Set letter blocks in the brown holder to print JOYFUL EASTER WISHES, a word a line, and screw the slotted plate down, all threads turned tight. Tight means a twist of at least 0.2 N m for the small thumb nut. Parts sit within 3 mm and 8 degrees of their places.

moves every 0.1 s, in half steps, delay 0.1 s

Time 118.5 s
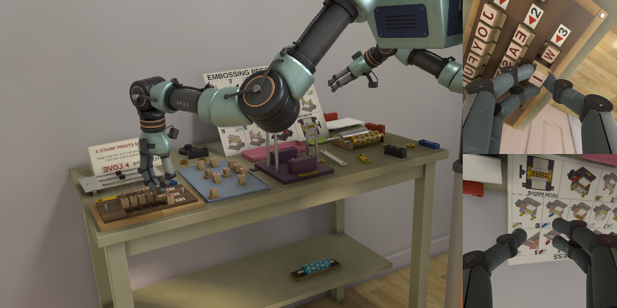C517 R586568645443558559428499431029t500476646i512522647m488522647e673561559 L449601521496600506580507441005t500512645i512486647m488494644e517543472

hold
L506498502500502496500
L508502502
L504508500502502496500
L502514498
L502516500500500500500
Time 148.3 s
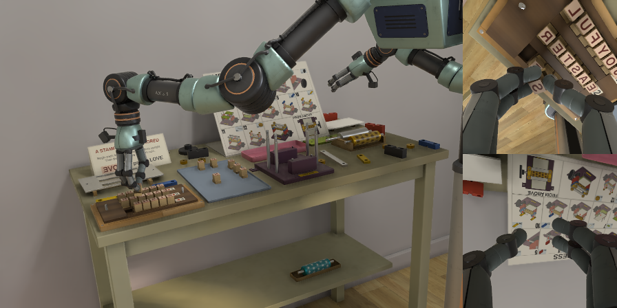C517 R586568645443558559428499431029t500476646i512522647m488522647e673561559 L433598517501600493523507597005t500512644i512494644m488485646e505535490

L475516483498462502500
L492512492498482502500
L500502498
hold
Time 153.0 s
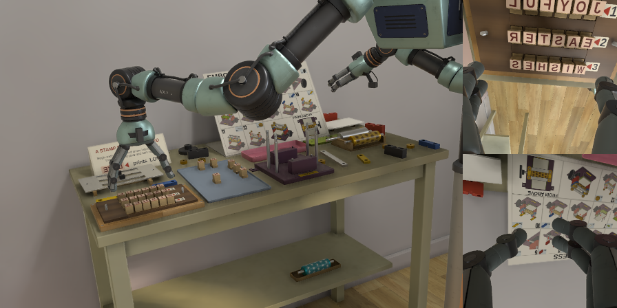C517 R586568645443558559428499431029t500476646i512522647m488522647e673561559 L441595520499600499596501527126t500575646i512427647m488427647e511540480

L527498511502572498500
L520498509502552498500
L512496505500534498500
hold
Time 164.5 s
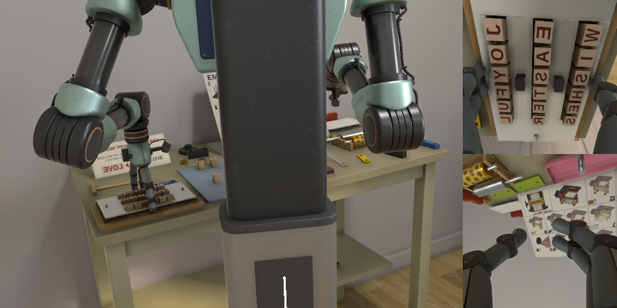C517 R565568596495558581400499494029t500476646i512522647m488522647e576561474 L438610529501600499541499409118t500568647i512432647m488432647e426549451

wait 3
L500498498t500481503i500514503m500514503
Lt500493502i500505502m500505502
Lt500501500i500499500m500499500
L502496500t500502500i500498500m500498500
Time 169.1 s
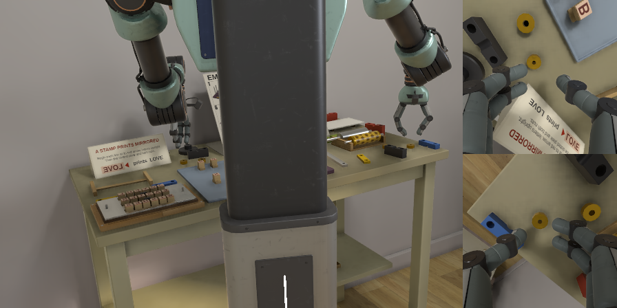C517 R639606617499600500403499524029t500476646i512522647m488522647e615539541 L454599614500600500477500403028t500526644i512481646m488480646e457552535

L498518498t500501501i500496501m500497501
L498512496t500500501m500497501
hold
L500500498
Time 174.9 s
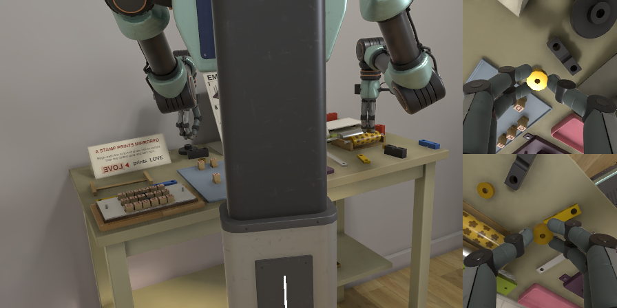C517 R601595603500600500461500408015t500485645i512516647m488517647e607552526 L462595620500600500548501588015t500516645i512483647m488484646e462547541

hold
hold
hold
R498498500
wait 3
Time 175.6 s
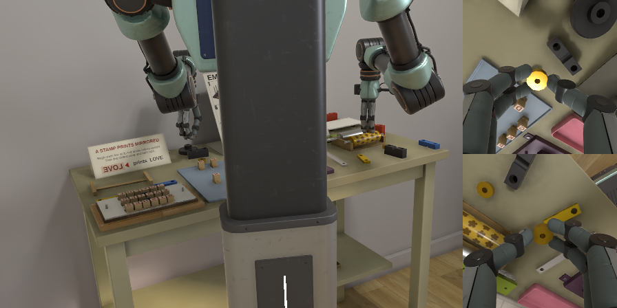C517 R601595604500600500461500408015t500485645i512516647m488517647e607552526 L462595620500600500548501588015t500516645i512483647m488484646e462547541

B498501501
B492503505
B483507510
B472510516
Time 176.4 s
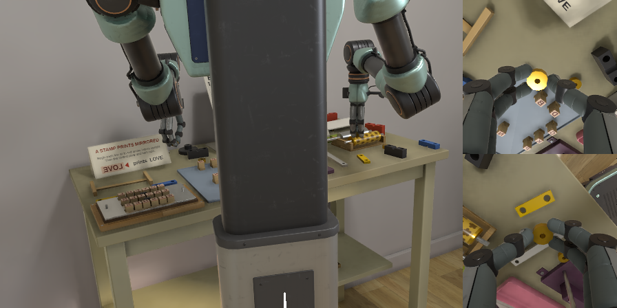C517 R586595590500600500469500405015t500485645i512516647m488517647e597552511 L446595596500600500541501591015t500516645i512483647m488484646e451547513

B440522536
B438522536
B437522537
B436522538
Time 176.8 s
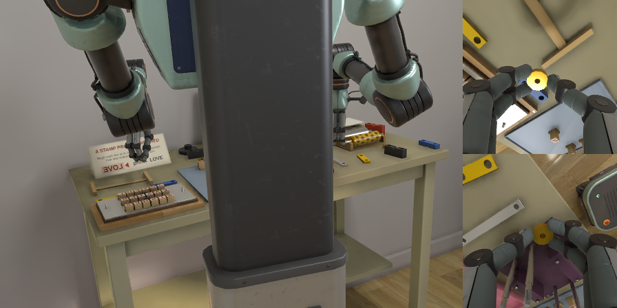C517 R567595570500600499479499402015t500485645i512516647m488517647e586552492 L426595561500600500531501595015t500516645i512483647m488484646e441547479

B439522536
Lt500488495i500513495 B443521534
B448518530
B457515526
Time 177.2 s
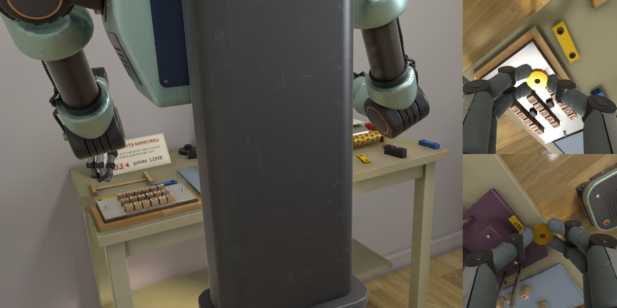C517 R550594548500600500490500401015t500485645i512516647m488517647e577552474 L411595524500600500521500598015t500516645i512483647m488484646e435547446

B464513522
B472511517
B482507510
B492503505
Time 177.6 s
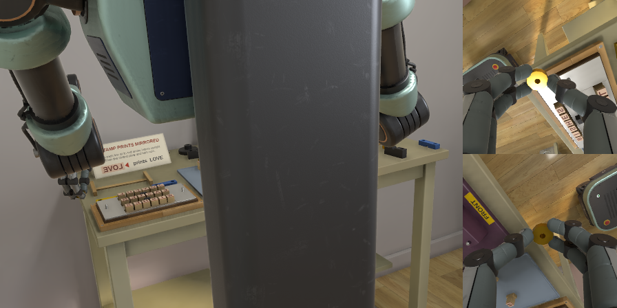C517 R542595536500600500495500400015t500485645i512516647m488517647e573552465 L405595503500600500515500599015t500516645i512483647m488484646e433547429

R502500500
hold
hold
hold
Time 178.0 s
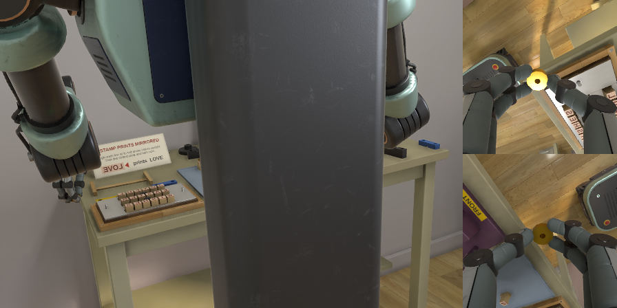C517 R541595536500600499496499400015t500485645i512516647m488517647e574552464 L404595503500600499514501599015t500516645i512483647m488484646e433547428

hold
hold
hold
hold
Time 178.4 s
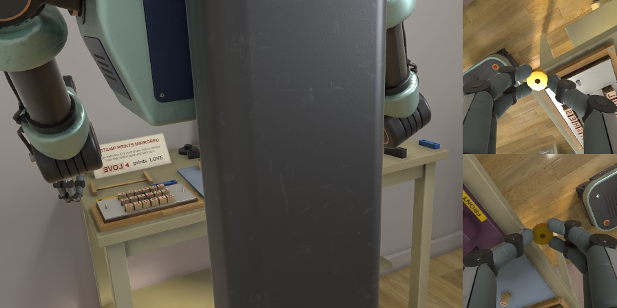C517 R541595535500600500496500400015t500485645i512516647m488517647e574552464 L405595502500600500514500599015t500516645i512483647m488484646e433547428

hold
R482498499500498500500 L509498512500498500500
R462496498500494500500 L519498527500494500500
R428496501500490500500 L534498550502490500500
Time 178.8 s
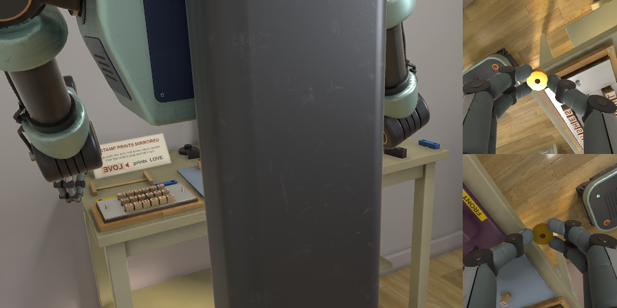C517 R539595535500600500497500400015t500485645i512516647m488517647e570554465 L406595504500600499513501599015t500516645i512483647m488484646e433545431

R396498505500488500500 L543502568502486500500
R374498506502484500500 L539516564502488500500
R364498507502482500500 L530530547500492500500
R360496505502482500500 L515532521502494500500
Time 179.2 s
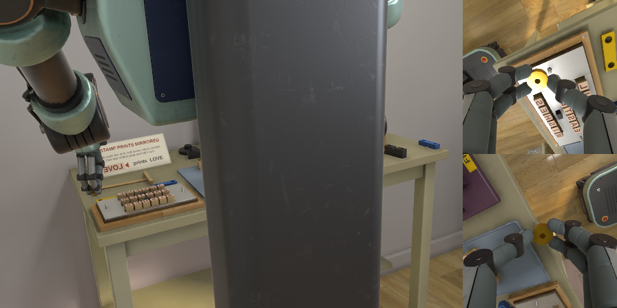C517 R516595537500600500508500400015t500485645i512516647m488517647e544555466 L414598517500600499505501600015t500516645i512484647m488484646e434534441

R364494503500482500500 L504522504
R366494502500482500500 L502512494
R368496504502482500500
R372500506502484500500
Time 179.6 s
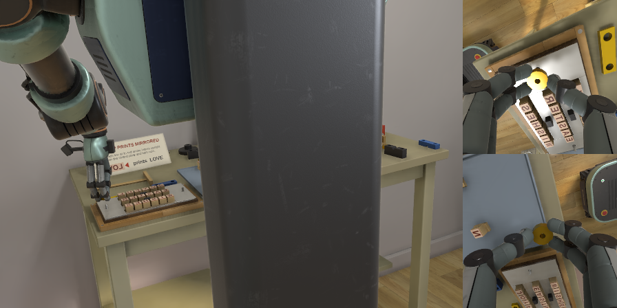C517 R486595538500600499521499402015t500485645i512516647m488517647e519547469 L415602519500600500503500600015t500516645i512484647m488484646e434534441

R380502508502484502500
R408516504502488502500
R438530501500492502500
R472532497500496500500 L502498496
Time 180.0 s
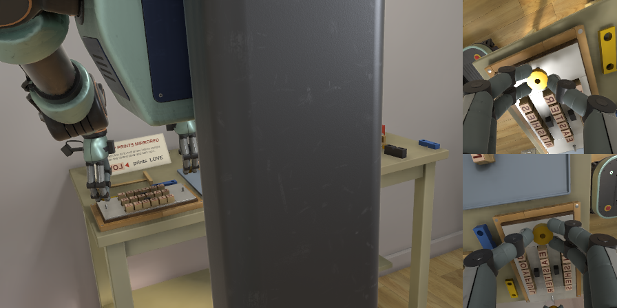C517 R462599540500600500532500405015t500485645i512516647m488517647e507535474 L415603519500600500503500600015t500516645i512484647m488484646e434534441

R494526498
hold
R504502498
hold
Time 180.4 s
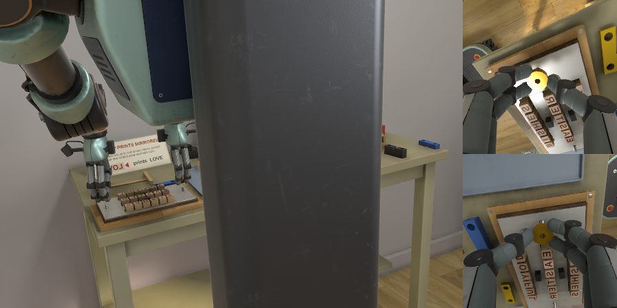C517 R460602540501600500532500405015t500485645i512516647m488517647e507534476 L415603519500600501503500600015t500516645i512484647m488484646e434534441

hold
hold
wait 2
R504496498
hold
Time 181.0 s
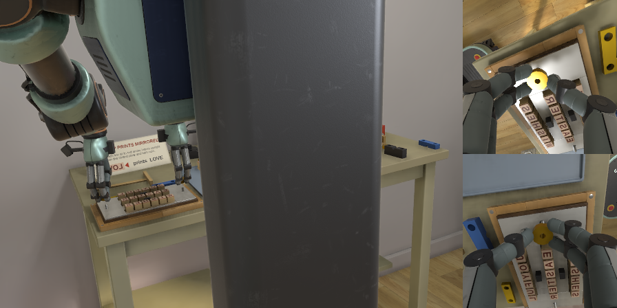C517 R461603540500600500532500405015t500485645i512516647m488517647e507534475 L415603519500600500503500600015t500516645i512484647m488484646e434534441

hold
R502498496
hold
R502500496 L502498496
R502504496 L504502496498500504500
R504508496498500502500 L504504498498500506500
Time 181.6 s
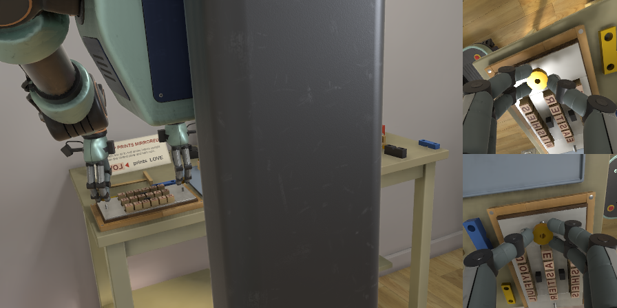C517 R461603540500600500532500405015t500485645i512516647m488517647e507534475 L415603519499600500503500600015t500516645i512484647m488484646e434533442

R504508498 L504506498
R504508498 L502508498
R502506496 L500508496
R500506496 L500506496
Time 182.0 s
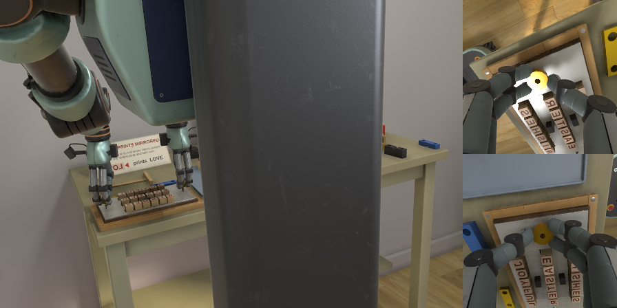C517 R461606540500600499532499405015t500485645i512516647m488517647e507534476 L416605519497600500503501600015t500516645i512484647m488484646e434533442

R500506496 L500506496
R502508496 L502506496
L502504496
hold
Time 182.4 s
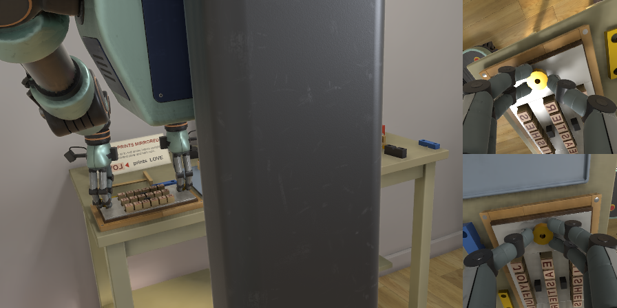C517 R461608540500600499532499405015t500485645i512516647m488517647e507533477 L416607519497600500503501600015t500516645i512484647m488484646e434532443

R502498496 L500498496
hold
hold
R502498496500508500500 L500496496500508502500t500489496
R502500496500520500500 L500496496500522502500
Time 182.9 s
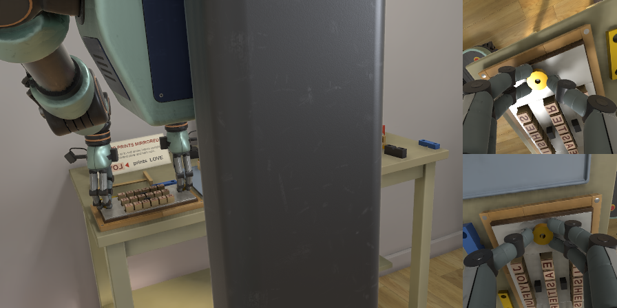C517 R461608540500600499532499405015t500485645i512516647m488517647e507533477 L416608519497600500503501600015t500516645i512484647m488484646e434532443

R504500496500552500500t500511496i500492498m500490497 L502496496502552500500i500512495m500508497
R504500496500586500500 L502498496502586498500t500489496
R506500496500606500500i500492497 L502498496500606500500i500511496
R506500496500612500500 L504498496500612500500m500507498
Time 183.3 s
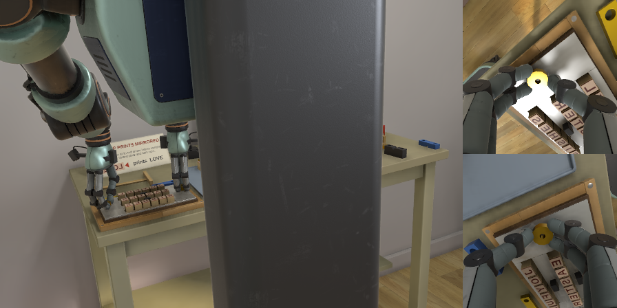C517 R461608540499600499486499401015t500484646i512516647m488517647e508534476 L416608519498600501549500587015t500516646i512484646m488484646e435534441

R504500496500612498500 L504498494500610500500
R504500494500612498500 L502498494500612500500
R504500494500610500500 L502498494498612500500
R504500494500612500500 L502498494498614500500
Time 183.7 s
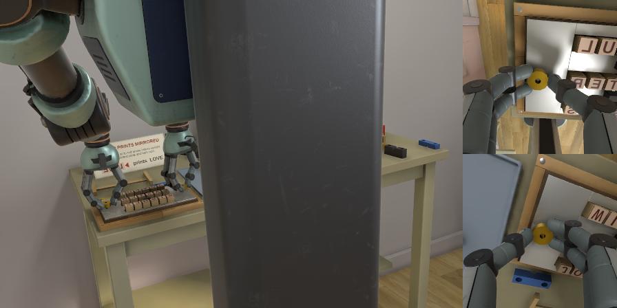C517 R462608540500600500417500443015t500484646i512516646m488517647e508535475 L416608518499600503597500523015t500516646i512484646m488484646e435535440

R502500494500612500500 L502498494498612500500
R502500494500612500500 L502498494500610500500
R502500494500612500500 L500498494500610500500
R502500494500614500500 L500498494498614500500
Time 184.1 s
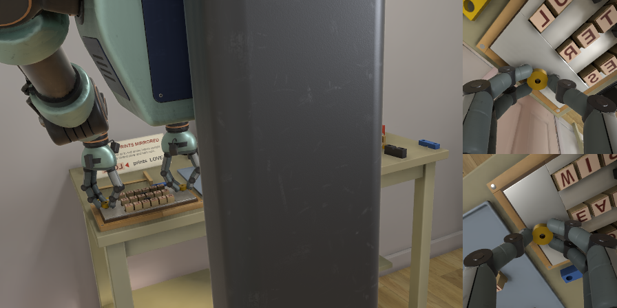C517 R462608539500600500406500533015t500484646i512516646m488517647e508536474 L416608518501600502577501436015t500516646i512483647m488484646e434535440

R500500494500616500500 L500498494498618500500
R500500496500616500500 L500498494498616500500
R500500496498618500500 L500498494500618500500
R500500496498616500500 L498498496500616502500
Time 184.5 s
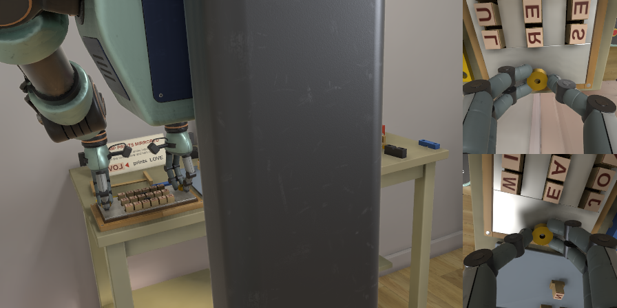C517 R461608539500600500454500589015t500484646i512516646m488517647e508535475 L416608518501600500511500401015t500516646i512483647m488484646e433534441

R500500496500618500500 L498498496500618502500
R500500498500618500500 L498498496500618502500
R500500498500616500500 L498498496500616500500
R500500498500618500500 L498498496500618500500
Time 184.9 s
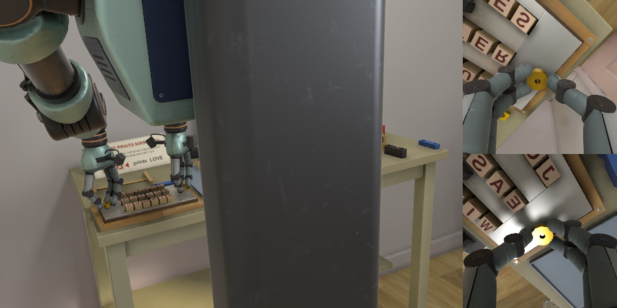C517 R461608539500600500539500592015t500484646i512516646m488517647e507535475 L415608518500600500431500428015t500516646i512483647m488484646e433533442

R500500498500616500500 L498498498500616500500
R500500500500618500500 L498498498500618502500
R502500500500618500500 L500498498500618502500
R502500500500616500500 L500498498500616500500
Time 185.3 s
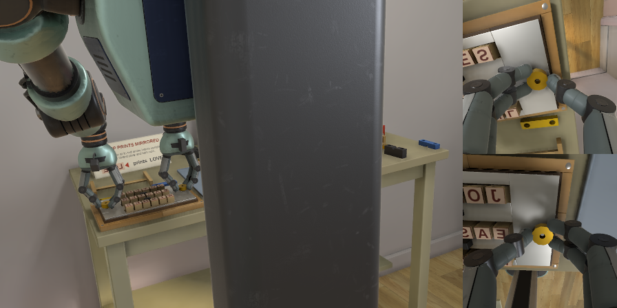C517 R460608539500600500598500519015t500484646i512516646m488517647e507533476 L415608519500600500402500518015t500516646i512484647m488484646e433532442

R502500500500616500500 L500498498500616500500
R502500500500618500500 L500498498500618500500
R504500500502602500500 L500498498500602502500
R502500498502560500500 L500498496500560502500
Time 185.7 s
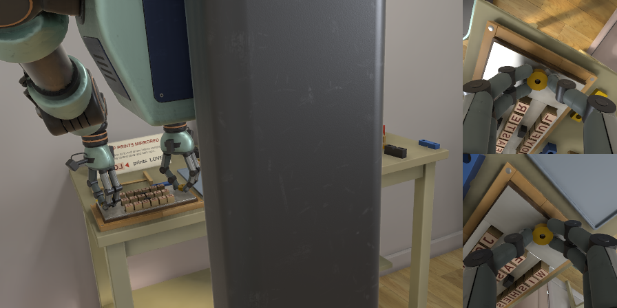C517 R461608540500600500585500448015t500484646i512516646m488517647e507533476 L415608519500600500440500580015t500516646i512484647m488484646e433531443

Rt500512495i500493498
R502500498500504500500 L498498496500504500500
hold
hold
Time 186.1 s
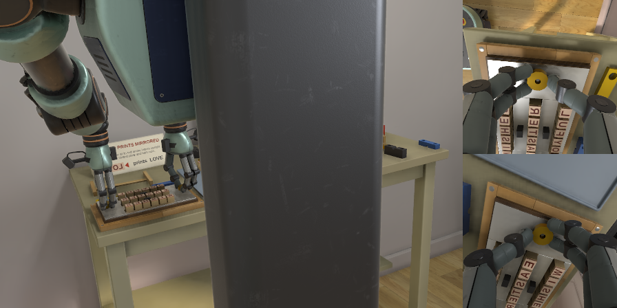C517 R461608540500600500575500434015t500485645i512516646m488517647e507533476 L415608519500600500455500589015t500516646i512484647m488484646e433531443

R502498496500492500500t500507497i500495499m500494498 L498496496500490500500t500493498i500507498m500505499
R502496494500478500500t500502500i500499500m500498500 L500494494500476500500t500498500i500502500m500501500
R502494494500442500500t500499500i500501500m500501500 L498494494500440502500t500501500i500499500m500499500
R502494494500406500500t500498500i500502500m500503500 L498494494500406502500t500502500i500497500m500498500
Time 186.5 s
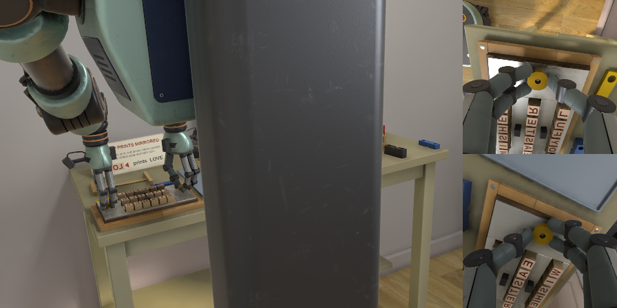C517 R461608540500600500583500444017t500483646i512517647m488517647e507534476 L415608519500600500443500582017t500517646i512483647m488483647e433532443

R502496494500390500500t500497500i500503500m500504500 L500494494502392500500t500503499i500496499m500497499
R502496494500386500500t500495500i500505500m500505500 L502494494502386500500t500506499i500495499m500496499
R502496496500386500500t500495500m500503500 L502496494500384500500i500496500
R504496496500386502500i500502500 L500496496500386500500t500503500i500498500m500498500
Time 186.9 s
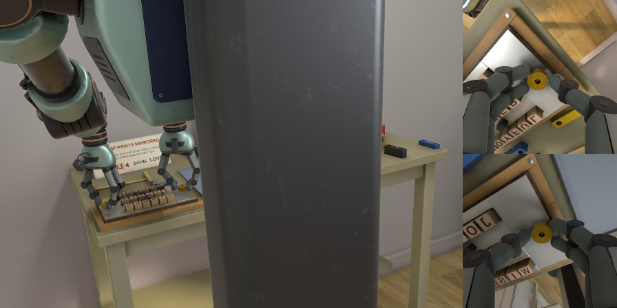C517 R461607539500600500595500531027t500478646i512522647m488522647e507534475 L415607518500600500400500506027t500522646i512479646m488478646e433533442

R504498496500386502500 L500496496500388500500
R504498496500386500500 L502496494500386500500
R502496496500386500500 L504496494500386500500
R504496496500386500500 L504498496500386500500
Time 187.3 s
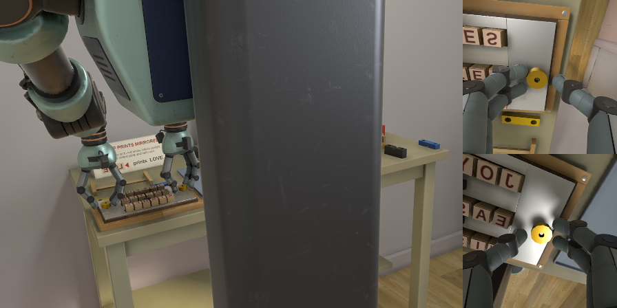C517 R461607539500600500550500587029t500476646i512522647m488522647e507535475 L415607518500600499422500438028t500523646i512478646m488478646e433533442

R504498496500386500500 L502498496500386500500
R504498498500386500500 L502498496500386500500
R504496498500388500500 L504498496500388500500
R504496498500388500500 L504496496500388500500
